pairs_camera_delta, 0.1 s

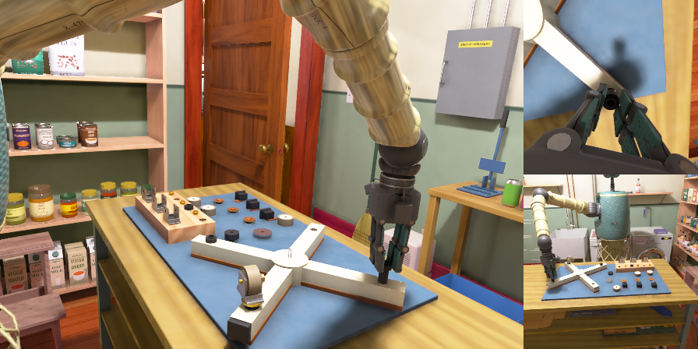R 248 168 770, -5 97 24, 100 4 6, 23. Base. Camera 449, 5 -97 -25

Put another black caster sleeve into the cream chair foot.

position x=-1 y=+0 z=+1 rotation rx=+0.0 ry=+0.0 rz=-0.1 grip=-23
